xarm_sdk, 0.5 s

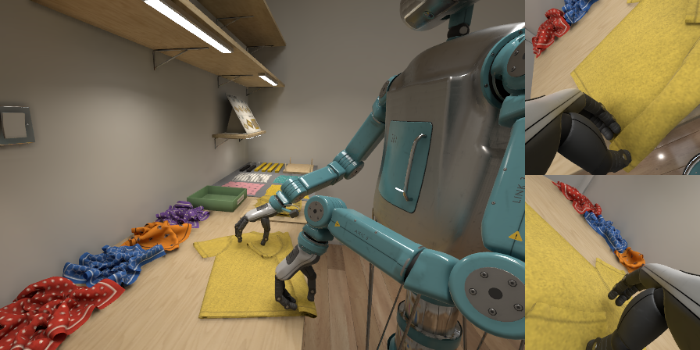R 496 -186 810, 19 2 -98, 98 10 19, 63, tips 15 7 124, 21 85 126, 4 85 125. L 350 95 810, -31 -3 -95, -95 -8 31, 27, tips 15 -26 124, 21 -68 125, 4 -68 125. Base. Camera 408 623 1220, 6 -97 -22, -100 -7 1
right.set_servo_cartesian([495.9, -186.1, 809.6, 169.0, 0.1, 96.1])
right.set_gripper_position(558)
right.move_thumb(15.3, 7.2, 124.4)
right.move_index(21.0, 85.2, 125.5)
right.move_middle(4.1, 85.3, 125.3)
left.set_servo_cartesian([349.7, 94.7, 810.4, 161.9, -0.2, -85.1])
left.set_gripper_position(238)
left.move_thumb(15.4, -25.8, 124.0)
left.move_index(20.7, -67.6, 125.0)
left.move_middle(4.3, -67.8, 125.5)
base.move(0.0, 0.0, 0.0)

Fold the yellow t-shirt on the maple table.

right.set_servo_cartesian([495.4, -186.4, 835.2, 168.9, 0.1, 96.1])
right.set_gripper_position(553)
right.move_thumb(15.2, 7.7, 124.4)
right.move_index(21.0, 85.5, 125.5)
right.move_middle(4.1, 85.5, 125.3)
left.set_servo_cartesian([349.5, 94.8, 830.4, 161.9, -0.2, -85.1])
left.set_gripper_position(240)
left.move_thumb(15.4, -25.5, 124.0)
left.move_index(20.7, -67.7, 125.0)
left.move_middle(4.3, -67.9, 125.4)
